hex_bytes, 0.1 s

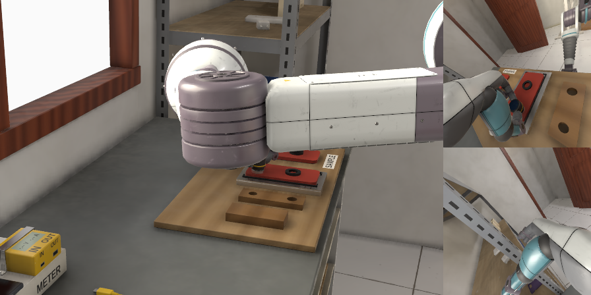R 199 120 1695, -58 39 72, 80 10 59, 119, tips 21 -14 152, 30 130 154, 6 130 155. L 95 484 1306, -1 100 2, -80 0 -60, 14, tips 25 -34 133, 26 -80 135, 9 -56 79. Camera 535, 1 32 95, 100 -4 0

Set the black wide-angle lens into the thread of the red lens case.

8008008008008008000008008008008008008008008008008037FD7FB8067F89C1FFF800800800800800800800800800
